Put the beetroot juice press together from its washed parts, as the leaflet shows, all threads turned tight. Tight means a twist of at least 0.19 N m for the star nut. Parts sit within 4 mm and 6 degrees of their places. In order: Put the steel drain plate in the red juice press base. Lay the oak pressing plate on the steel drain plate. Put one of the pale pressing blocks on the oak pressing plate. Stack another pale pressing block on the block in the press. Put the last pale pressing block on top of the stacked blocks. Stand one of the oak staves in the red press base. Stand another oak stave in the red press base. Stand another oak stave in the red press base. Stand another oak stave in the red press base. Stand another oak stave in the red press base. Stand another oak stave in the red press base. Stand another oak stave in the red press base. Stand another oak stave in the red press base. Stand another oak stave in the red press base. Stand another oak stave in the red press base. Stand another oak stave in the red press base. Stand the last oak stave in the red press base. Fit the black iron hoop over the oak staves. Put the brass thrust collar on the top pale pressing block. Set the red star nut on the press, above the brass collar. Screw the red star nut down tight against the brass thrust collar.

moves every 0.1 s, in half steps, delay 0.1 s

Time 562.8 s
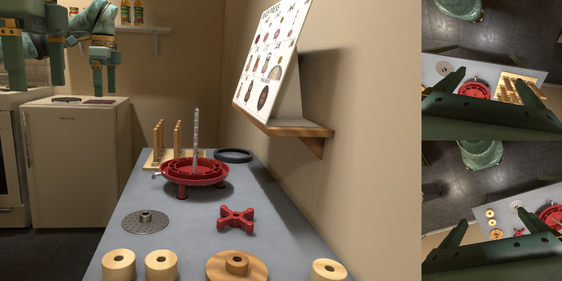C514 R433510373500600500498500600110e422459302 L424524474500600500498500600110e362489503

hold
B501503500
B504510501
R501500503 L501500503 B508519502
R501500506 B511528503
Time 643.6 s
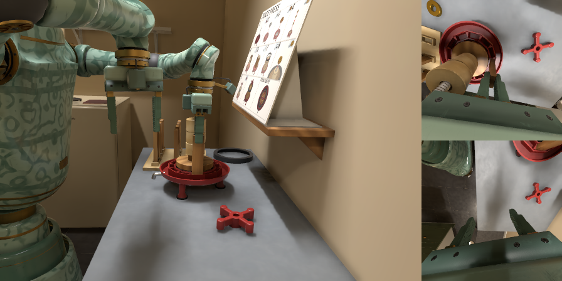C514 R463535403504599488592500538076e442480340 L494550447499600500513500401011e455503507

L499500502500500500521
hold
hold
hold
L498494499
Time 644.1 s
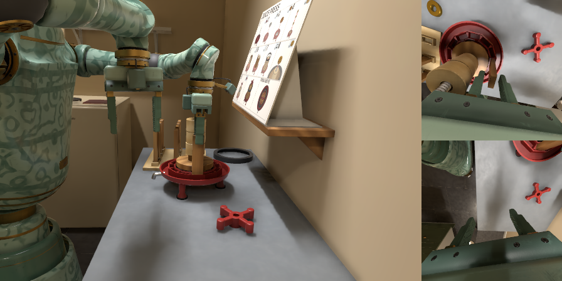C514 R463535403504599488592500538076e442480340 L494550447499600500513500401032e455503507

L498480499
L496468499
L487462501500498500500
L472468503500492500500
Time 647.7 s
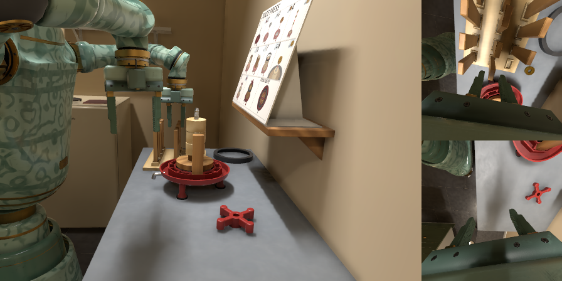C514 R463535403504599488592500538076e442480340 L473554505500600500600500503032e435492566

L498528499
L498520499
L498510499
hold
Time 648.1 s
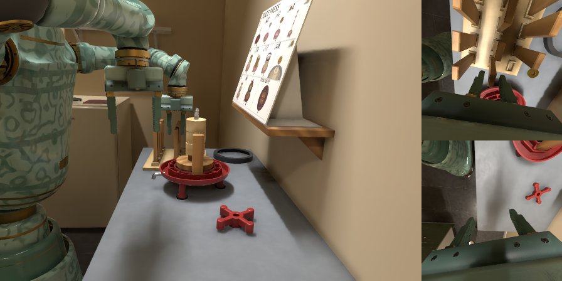C514 R463535403504599488592500538076e442480340 L473559505500600500600500503032e436495566

hold
L500500500500500500468
hold
hold
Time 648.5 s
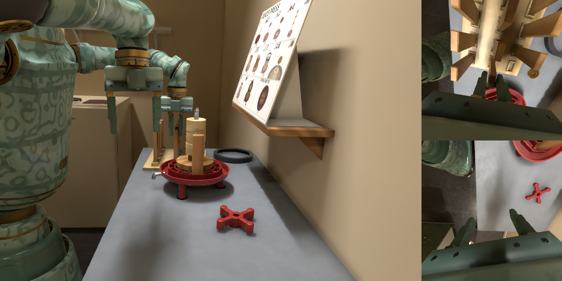C514 R463535403504599488592500538076e442480340 L473560505500600500600500503011e436495566

hold
L498496499
L498484499
L501470498500502500500
L510458492500506500500
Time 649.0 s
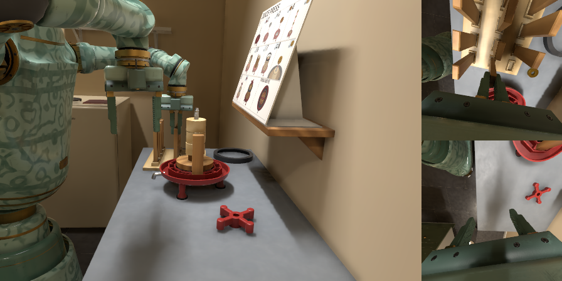C514 R463535403504599488592500538076e442480340 L473556505500600500600500503011e436493566

L522452481500512500500
L539442466500522500500
L553436454500530500500
L559432448501532498500
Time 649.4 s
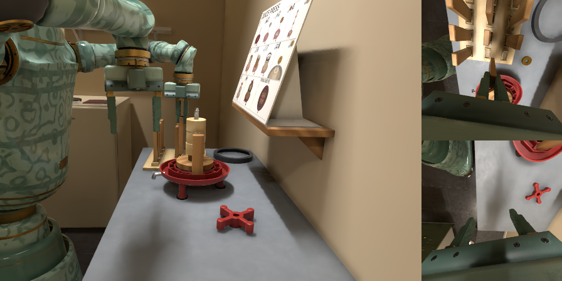C514 R463535403504599488592500538076e442480340 L482544498499600500599501487011e441487557

L562432447499532497500
L561432449498532499500
L559432448498532499500
L560434446499532497500
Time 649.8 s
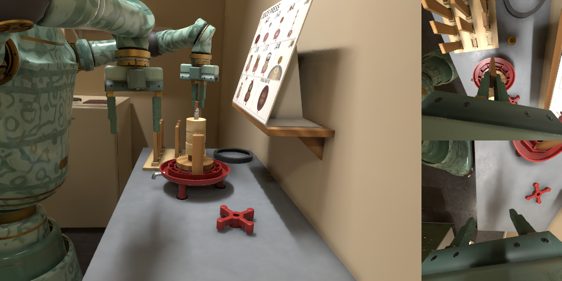C514 R463535403504599488592500538076e442480340 L495529487499600500593501462011e449481541

L560438446501532496500
L556454439501534496500
L547476433501534498500
L532514427501532498500
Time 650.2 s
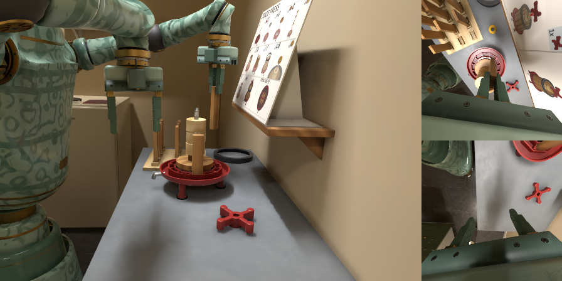C514 R463535403504599488592500538076e442480340 L508519473499600500580501440011e453479517

L514546425499530497500
L501570431499526497500
L494580438499520497500
L486576445499516497500
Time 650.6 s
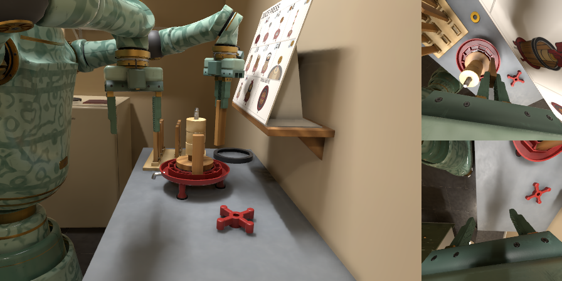C514 R463535403504599488592500538076e442480340 L509532458500600500566500425011e454488503

L481568453498514499500
L476548472
L476524489500502500500
L484508499
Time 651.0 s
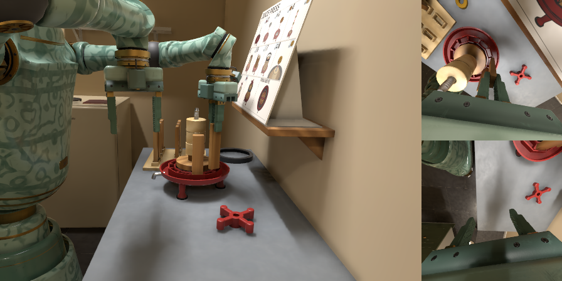C514 R463535403504599488592500538076e442480340 L504543451500600500561500421011e454494503

hold
hold
L500500500
L497500501
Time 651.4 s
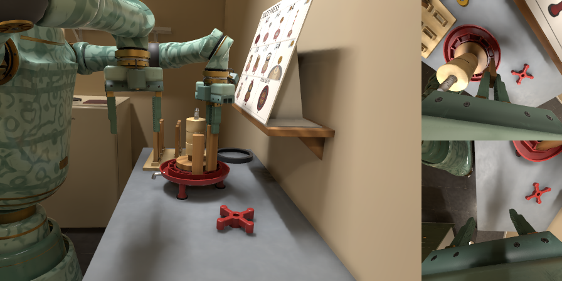C514 R463535403504599488592500538076e442480340 L504544451500600500561500421011e455495503

L494500498
L491502499
L493506500
L497508501
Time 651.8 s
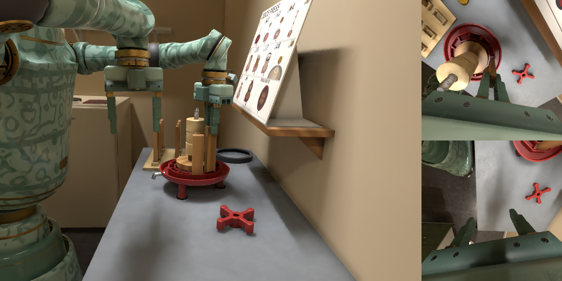C514 R463535403504599488592500538076e442480340 L503545450500600500561500421011e455495504

L498510499
L498510499
L497510501
L499510502
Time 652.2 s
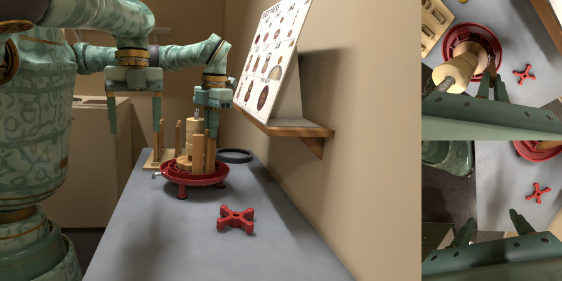C514 R463535403504599488592500538076e442480340 L502547450500600500561500421011e455497505

L500510500
L500508500
L498508499
L499510502
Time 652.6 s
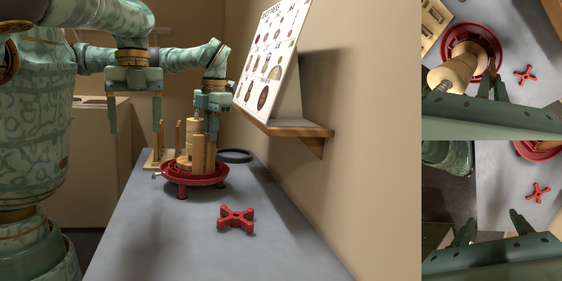C514 R463535403504599488592500538076e442480340 L502549450500600500561500421011e455498505

L499510502
L500508500
L500500500
hold
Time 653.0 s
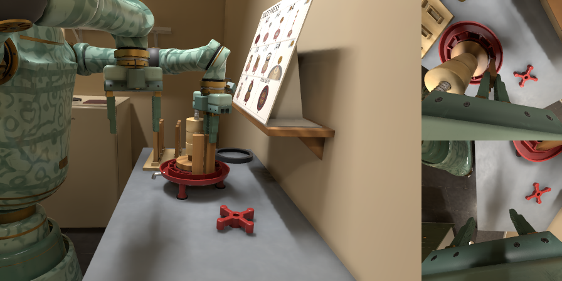C514 R463535403504599488592500538076e442480340 L502550450500600500561500421011e455499505

hold
hold
hold
hold
L500500500500500500521
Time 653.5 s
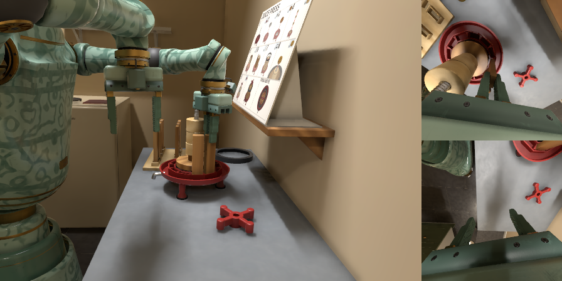C514 R463535403504599488592500538076e442480340 L502550450500600500561500421011e455499505

hold
hold
hold
L497496501
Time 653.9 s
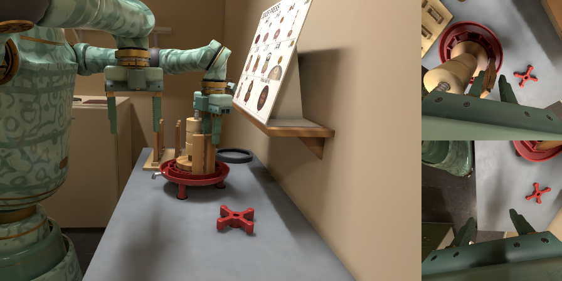C514 R463535403504599488592500538076e442480340 L503550450500600500561500421032e455499504

L499488502
L499474502
L497448501500498500500
L495422504500494500500
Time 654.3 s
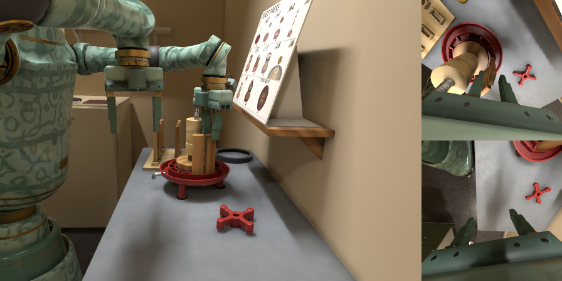C514 R463535403504599488592500538076e442480340 L502544451500600500562500421032e455495505

L492406509500490500500
L488402514500486500503
L478414526500480500500
L466432540500474500500
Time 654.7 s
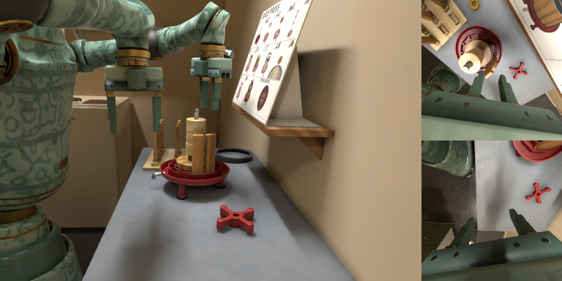C514 R463535403504599488592500538076e442480340 L500526453501600500568499427032e454485506

L454466554502470501500
L444504566501468503503
L439530570501468503503
L439544572501468503500
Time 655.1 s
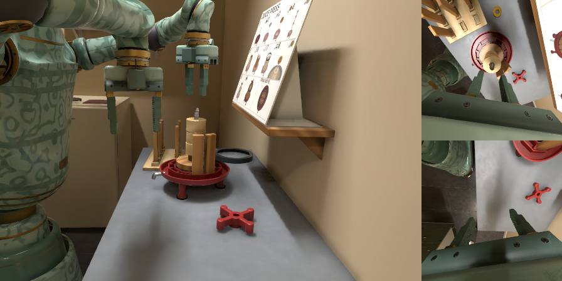C514 R463535403504599488592500538076e442480340 L490521465501600500583499445035e452478523

L439550572501468503500
L439554570501468503500e471510589
L439554570501470503500
L439550570501470503500
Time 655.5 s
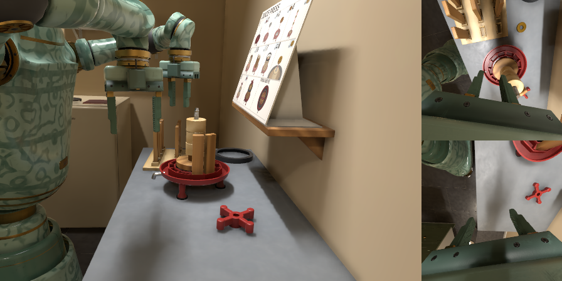C514 R463535403504599488592500538076e442481340 L477532481501600500594499466035e447480544

L439550570501470503500
L439552570501470503500
L443550568501470503500
L446546563501472503500
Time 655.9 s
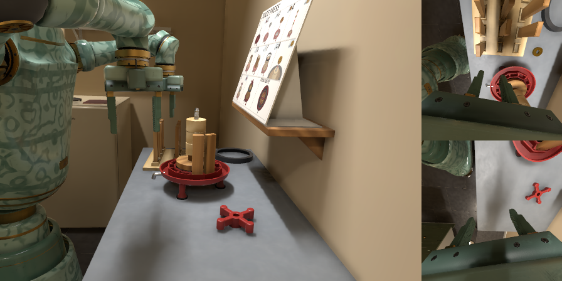C514 R463535403504599488592500538076e442480340 L462544497501600500600499491035e435485564

L456536548502478501500
L473522530500486500500
L486510514
L495504504
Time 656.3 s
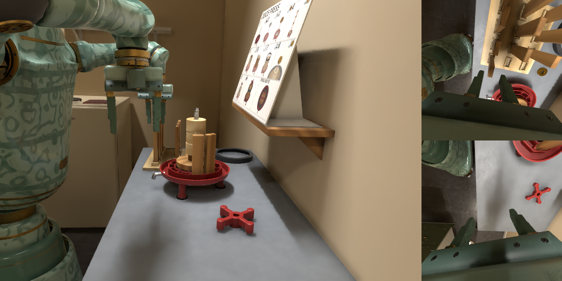C514 R463535403504599488592500538076e442480340 L456550505501600500600499503035e429488572

hold
hold
L498506499
L498516499502498501500
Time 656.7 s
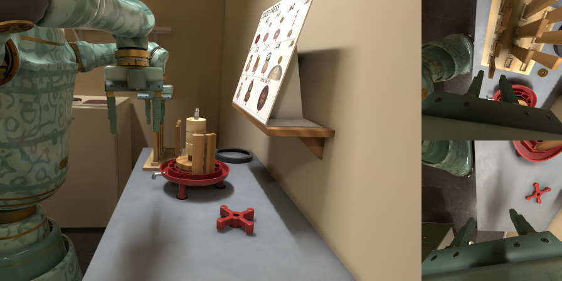C514 R463535403504599488592500538076e442480340 L455551505501600500600499503035e429488572

L498526499
L500532500499500502500
L500526500
L500518500
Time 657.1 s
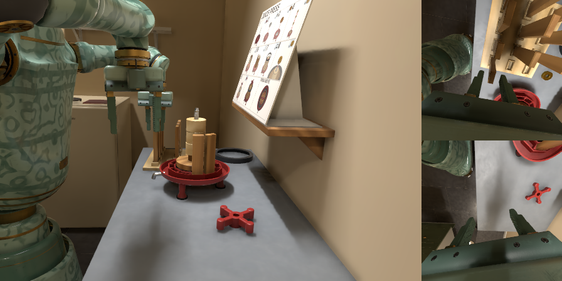C514 R463535403504599488592500538076e442480340 L456557505499600500600501503035e430492571

L498510499
hold
hold
L500498500501500498465
hold
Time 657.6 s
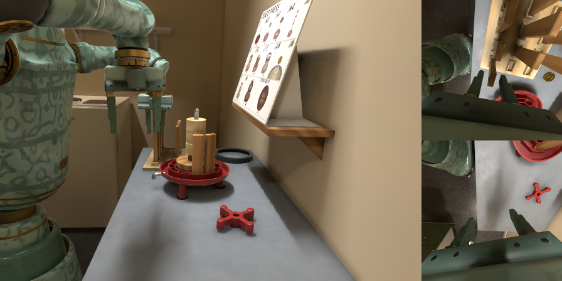C514 R463535403504599488592500538076e442480340 L455558505499600500600501503035e431493571

L498498499500500500500
hold
hold
L499486502
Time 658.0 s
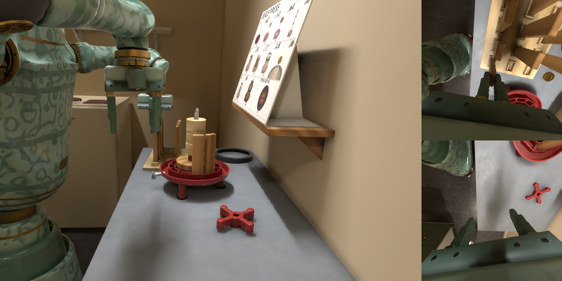C514 R463535403504599488592500538076e442480340 L455558505500600501600500503011e431493571

L500472500
L510464492500502500500
L526460483500506500500
L547456474500510500500
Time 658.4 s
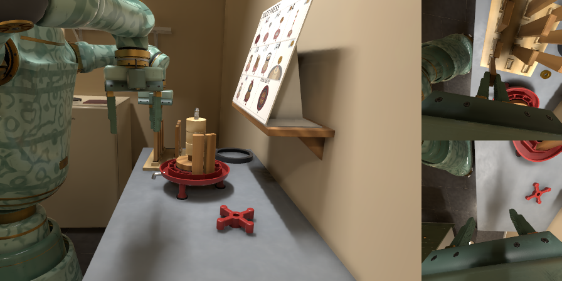C514 R463535403504599488592500538076e442480340 L457552504500600500600500502011e432488569

L564452461500512500500
L573452455500514500500
L576450455499516497500
L575450456499516497500
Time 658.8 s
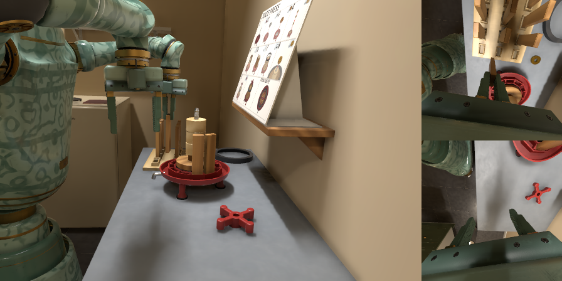C514 R463535403504599488592500538076e442480340 L472542495499600501600501492011e441483557

L576450455499514497500
L577452453499514497500
L577460450501516498500
L577476443501516498500
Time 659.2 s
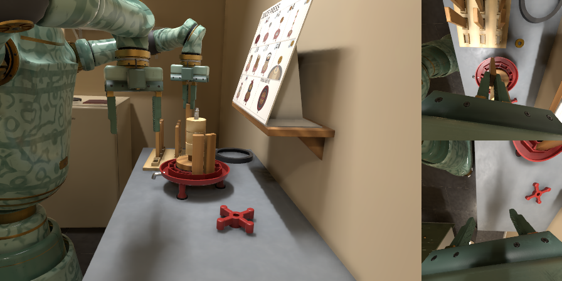C514 R463535403504599488592500538076e442480340 L489531485499600501598501480011e448480540

L575496435499516497500
L567520429499516497500
L555538429499516497500
L539550435499512497500
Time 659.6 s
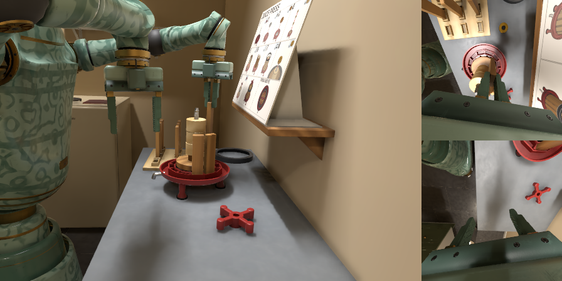C514 R463535403504599488592500538076e442480340 L505532471498600501595502468011e454485517

L525554442499510497500
L508542460
L495526475
L493512488
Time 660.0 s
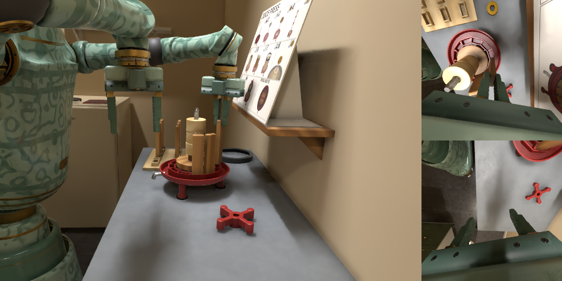C514 R463535403504599488592500538076e442480340 L509542460499600501593501462011e455491506

hold
hold
hold
L497498498
L494500494
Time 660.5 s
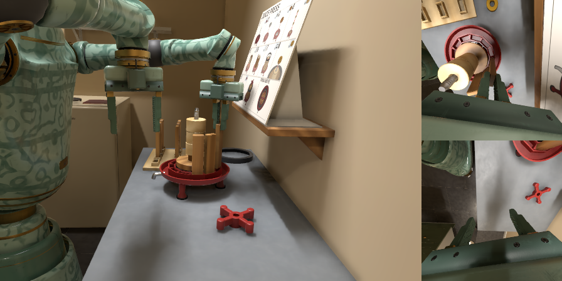C514 R463535403504599488592500538076e442480340 L508543458500600501593501463011e455492506

L493502493
L494504494
L498506496
L498508499
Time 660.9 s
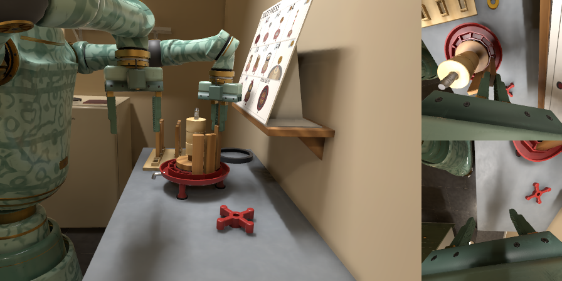C514 R463535403504599488592500538076e442480340 L508544457500600501593501462011e455492505

L497510501
L497510501
L498510499
L498510499
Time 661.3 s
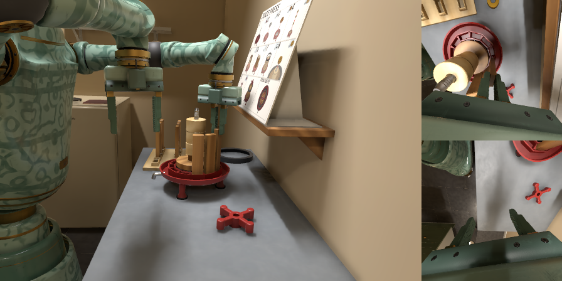C514 R463535403504599488592500538076e442480340 L508546457500600501593501462011e455494506

L498510499
L498510499
L498510499
L498508499
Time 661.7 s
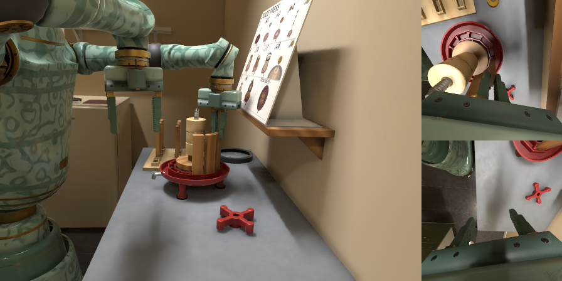C514 R463535403504599488592500538076e442480340 L508549457500600501593501462011e455495506

L498498499
hold
hold
hold
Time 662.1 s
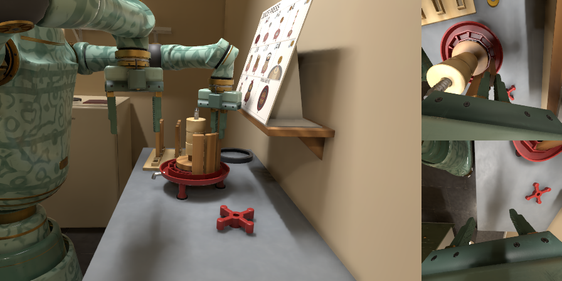C514 R463535403504599488592500538076e442480340 L508549457500600501593501462011e455495506

hold
hold
L498498499498500499521
hold
hold
